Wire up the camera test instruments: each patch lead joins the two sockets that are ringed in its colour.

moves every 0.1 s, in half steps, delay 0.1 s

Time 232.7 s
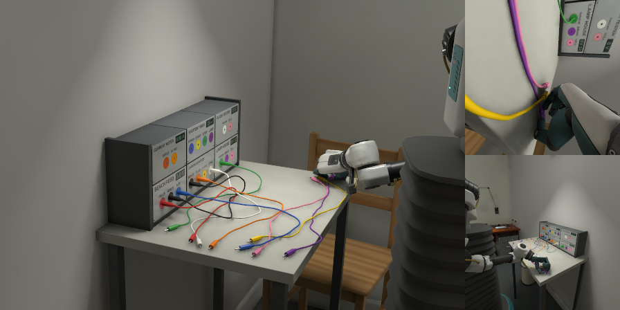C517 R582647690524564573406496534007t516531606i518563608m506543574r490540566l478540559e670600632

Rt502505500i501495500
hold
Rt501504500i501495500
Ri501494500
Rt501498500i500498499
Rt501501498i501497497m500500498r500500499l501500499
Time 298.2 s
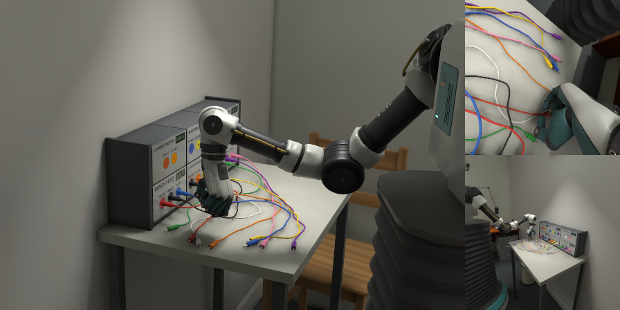C517 R488633587453584526560552439005t517533607i518562608m506543575r490540566l479540560e566596564

R509494507506540492500
R508494506508540493500
R508494506508542493500
R508494506506542495500
R508494506506540495500
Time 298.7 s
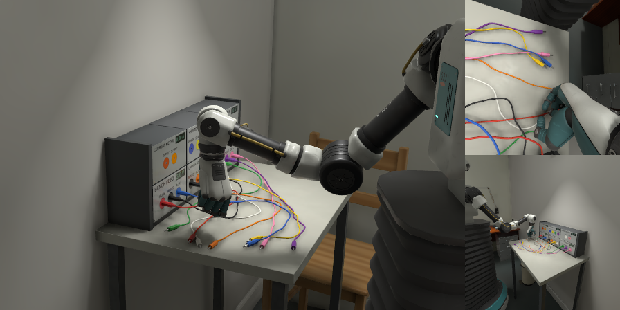C517 R491633590471585544538553424005t517532607i518562608m506543575r490540566l478539560e564595562

R509494505506540495500
R509494502507542498500
R508496499508542499500
R510496497508542499500
R510496497507540501500
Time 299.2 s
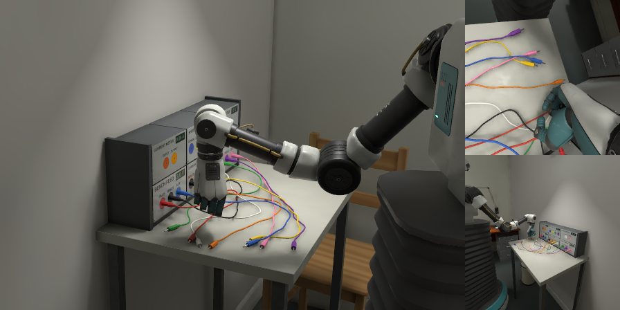C517 R493632591491582556511557418005t517532607i518562608m506543575r490540566l478539560e563595560

R508496496507540501500
R508496496507540501500
R508496496507542501500
R507496498507542501500
R508496499508542499500
